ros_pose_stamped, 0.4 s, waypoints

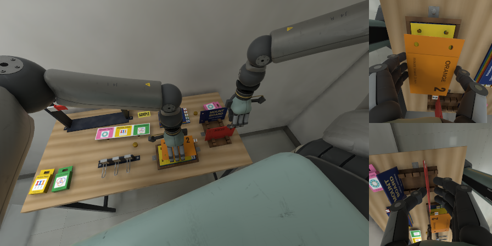R 376 -362 150, -8 2 -100, -98 18 9, 14, tips 0 -17 145, 23 15 146, 0 15 146, -23 15 147. L 387 -91 76, -2 0 -100, 98 -20 -2, 96, tips 0 59 145, 23 -54 146, 0 -55 146, -23 -55 147. Base. Head -22 55. Camera 121 -29 657, 53 -21 -82, -37 -93 0
right_pose: {position: {x: 0.3762, y: -0.3620, z: 0.1496}, orientation: {x: 0.638, y: -0.769, z: -0.035, w: 0.026}}
right_gripper: {position: 0.0140}
right_thumb: {thumb_x: 0.0000, thumb_y: -0.0167, thumb_z: 0.1453}
right_index: {index_x: 0.0230, index_y: 0.0146, index_z: 0.1464}
right_middle: {middle_x: 0.0000, middle_y: 0.0150, middle_z: 0.1465}
right_ring: {ring_x: -0.0230, ring_y: 0.0146, ring_z: 0.1469}
left_pose: {position: {x: 0.3868, y: -0.0907, z: 0.0756}, orientation: {x: -0.775, y: -0.632, z: 0.009, w: 0.004}}
left_gripper: {position: 0.0957}
left_thumb: {thumb_x: 0.0000, thumb_y: 0.0586, thumb_z: 0.1448}
left_index: {index_x: 0.0230, index_y: -0.0543, index_z: 0.1464}
left_middle: {middle_x: 0.0000, middle_y: -0.0548, middle_z: 0.1464}
left_ring: {ring_x: -0.0230, ring_y: -0.0552, ring_z: 0.1468}
base: {forward: 0.0000, left: 0.0000, turn_left: 0.000}
head: {pan: -0.380, tilt: 0.961}

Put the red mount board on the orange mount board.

right_pose: {position: {x: 0.3764, y: -0.3633, z: 0.1325}, orientation: {x: 0.641, y: -0.767, z: -0.030, w: 0.026}}
right_gripper: {position: 0.0142}
right_thumb: {thumb_x: 0.0000, thumb_y: -0.0169, thumb_z: 0.1453}
right_index: {index_x: 0.0230, index_y: 0.0144, index_z: 0.1463}
right_middle: {middle_x: 0.0000, middle_y: 0.0151, middle_z: 0.1464}
right_ring: {ring_x: -0.0230, ring_y: 0.0147, ring_z: 0.1468}
left_pose: {position: {x: 0.3860, y: -0.0898, z: 0.0585}, orientation: {x: -0.766, y: -0.642, z: 0.009, w: 0.014}}
left_gripper: {position: 0.0806}
left_thumb: {thumb_x: 0.0000, thumb_y: 0.0489, thumb_z: 0.1454}
left_index: {index_x: 0.0230, index_y: -0.0487, index_z: 0.1469}
left_middle: {middle_x: 0.0000, middle_y: -0.0501, middle_z: 0.1469}
left_ring: {ring_x: -0.0230, ring_y: -0.0521, ring_z: 0.1470}
base: {forward: -0.0001, left: 0.0000, turn_left: 0.000}
